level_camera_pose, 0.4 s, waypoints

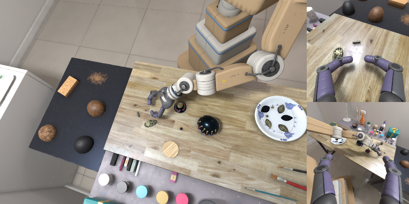R 37 479 612, 18 52 -84, -98 -2 -22, 126, tips 0 -74 146, 0 74 147. L -160 816 277, -75 64 -19, -24 0 97, 25, tips 0 23 131, 0 -19 131. Camera 839, -16 92 35, 99 17 0
R509620403518552416402498478126t500500500i500500500 L460704319425564481476500597025t500500500i500500500

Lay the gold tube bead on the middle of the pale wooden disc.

L454701317420555475470500595038t500505500i500492500
